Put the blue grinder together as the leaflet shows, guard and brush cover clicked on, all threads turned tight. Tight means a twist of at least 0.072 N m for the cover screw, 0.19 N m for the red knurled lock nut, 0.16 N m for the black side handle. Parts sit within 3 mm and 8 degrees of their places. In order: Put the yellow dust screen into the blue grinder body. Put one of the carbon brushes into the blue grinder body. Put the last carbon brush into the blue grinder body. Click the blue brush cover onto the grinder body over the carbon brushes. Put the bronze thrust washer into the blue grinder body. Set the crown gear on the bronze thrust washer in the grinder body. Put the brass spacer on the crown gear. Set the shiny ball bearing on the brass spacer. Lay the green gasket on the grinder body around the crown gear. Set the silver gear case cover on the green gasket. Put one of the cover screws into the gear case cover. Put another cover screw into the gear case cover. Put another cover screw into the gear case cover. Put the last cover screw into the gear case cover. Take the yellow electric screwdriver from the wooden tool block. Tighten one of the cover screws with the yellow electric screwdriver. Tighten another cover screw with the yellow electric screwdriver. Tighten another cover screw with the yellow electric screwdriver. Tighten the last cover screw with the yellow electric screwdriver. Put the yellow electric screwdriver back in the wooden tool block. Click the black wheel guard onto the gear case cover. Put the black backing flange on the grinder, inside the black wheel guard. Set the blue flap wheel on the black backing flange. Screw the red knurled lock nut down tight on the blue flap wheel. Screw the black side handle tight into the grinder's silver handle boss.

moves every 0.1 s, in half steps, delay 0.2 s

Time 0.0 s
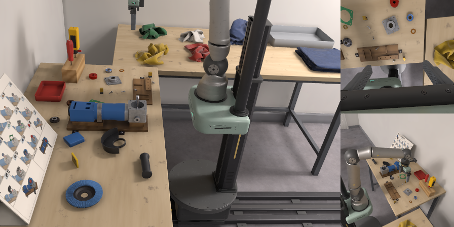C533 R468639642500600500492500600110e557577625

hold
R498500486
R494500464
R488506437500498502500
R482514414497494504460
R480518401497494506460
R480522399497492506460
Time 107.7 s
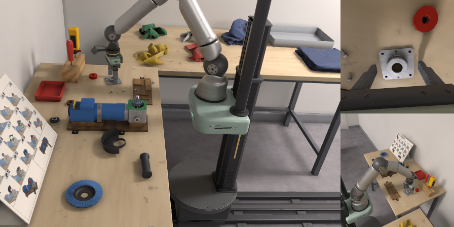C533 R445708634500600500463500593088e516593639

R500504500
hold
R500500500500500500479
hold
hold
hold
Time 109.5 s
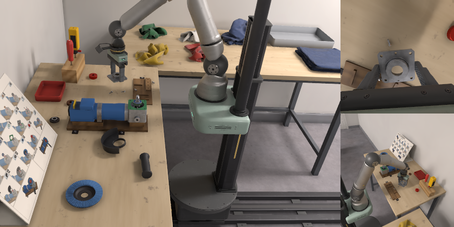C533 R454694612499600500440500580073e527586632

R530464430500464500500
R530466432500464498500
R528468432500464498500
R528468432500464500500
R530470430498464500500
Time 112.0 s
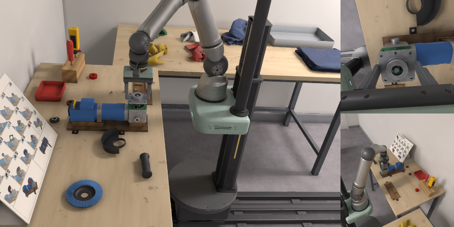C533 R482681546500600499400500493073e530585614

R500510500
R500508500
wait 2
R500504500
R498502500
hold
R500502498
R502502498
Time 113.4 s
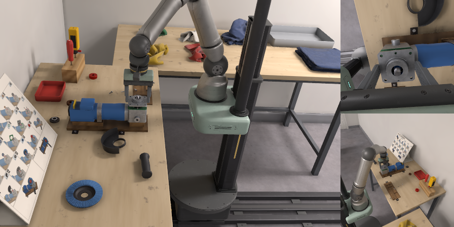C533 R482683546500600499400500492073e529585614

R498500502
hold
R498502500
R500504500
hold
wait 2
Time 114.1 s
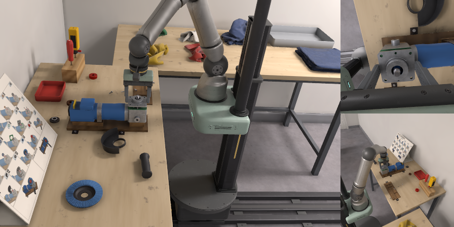C533 R482683546500600499400500492073e528586614

R500504500
R500510500
R500512500
R500510500
R500506500
R500504500
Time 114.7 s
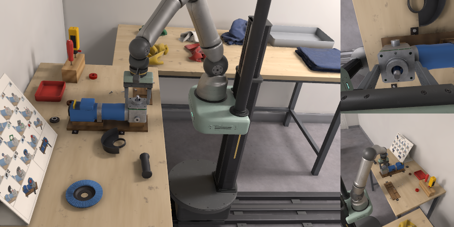C533 R482685546500600499400500492073e528586614

hold
hold
R500502500500500500510
hold
hold
hold
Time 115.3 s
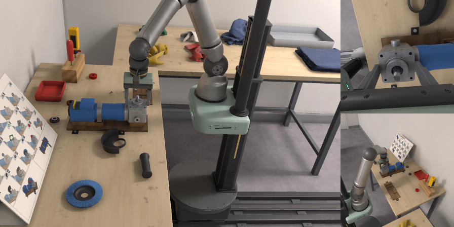C533 R482686546500600499400500492075e527586613

R500498500
R500496500
R500488500
R500464500
R500442500
R500442500
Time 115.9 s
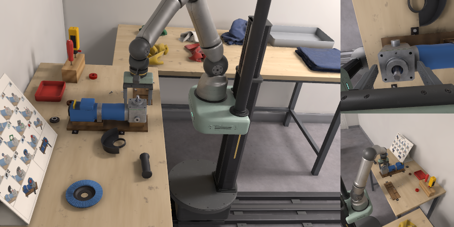C533 R482685546500600499400500492083e528586614

R500454500
R500474500
hold
hold
hold
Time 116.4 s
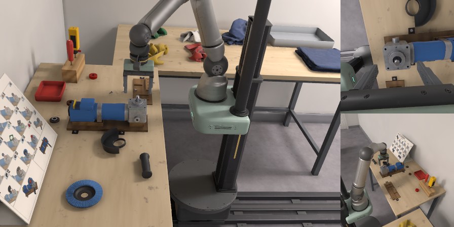C533 R482672546500600499400500492083e533583615

hold
R489500518500504500500
R477502543498508500500
R467512565498516502500
R458524578497524504460
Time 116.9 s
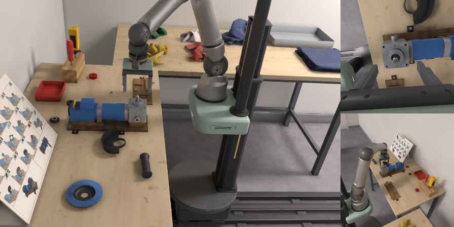C533 R480672549500600499400500495083e534583615

R455532584495530503460
R456536582495532503460
R456536578495534503479
R457536574494536501500
R459536574494534501500
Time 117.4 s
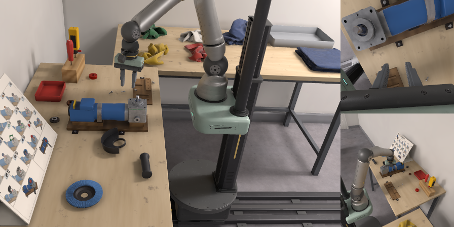C533 R469680571497600495402498520022e537582621

R459538574495534503500
R459540576495534503500
R458542578494532501500
R459540576494528501500e468516535
R460538570496524501500
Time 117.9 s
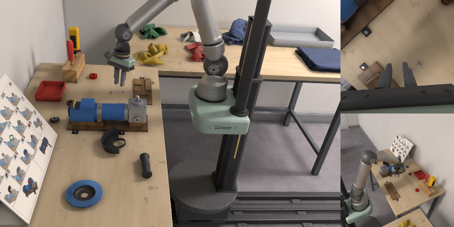C533 R457691592493599491414498552022e532584627

R469530554498516502500
R480520535498508500500
R491510519
hold
hold
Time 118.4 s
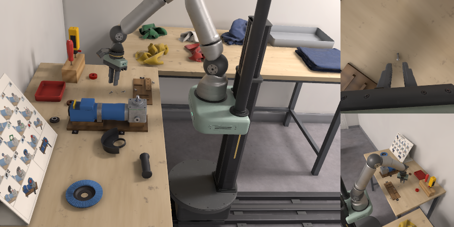C533 R449699607491599489424501565022e524588634

hold
R500500500
R500512500
R498536500502496502500
R498544498
R498532498500498500500
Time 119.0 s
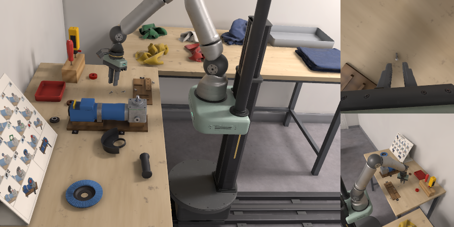C533 R449701607491599489424500565022e523588635

R498520500
R498516500
R500512498
R500506500
R500502500
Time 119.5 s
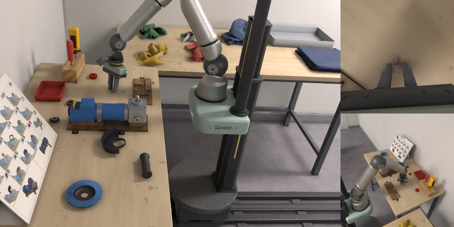C533 R448709607491599489422500563022e518591635

hold
R500500500500500500485
hold
hold
hold
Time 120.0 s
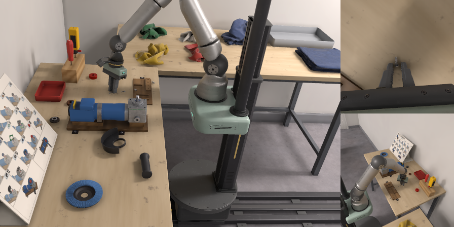C533 R448710607491599489422500563008e518592635

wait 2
R500488500500500500497
R503476496498502498504
R515468474494512489500
R525466449488526478500
R531464438482538464500
